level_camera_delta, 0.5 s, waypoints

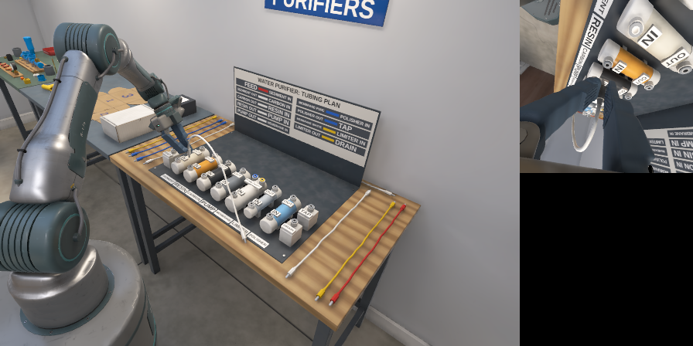R -244 589 979, 48 85 -23, 43 0 90, 11. Base. Camera 727, 2 57 82, 100 -4 0

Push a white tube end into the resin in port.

R500514500500500500489 B500500500
